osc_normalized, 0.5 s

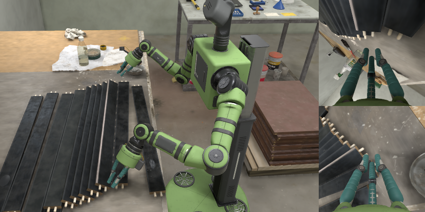R 437 -510 67, 65 -9 -76, -14 -99 0, 18. L 560 347 71, 57 30 -77, -67 -37 -64, 19. Camera 587 1190 1011, -19 -80 -57, -98 21 3

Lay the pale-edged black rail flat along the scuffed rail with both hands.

[0.271, -0.025, -0.152, 0.000, 0.000, 0.000, 0.64, 0.270, 0.016, -0.151, 0.000, 0.000, 0.000, 0.63]
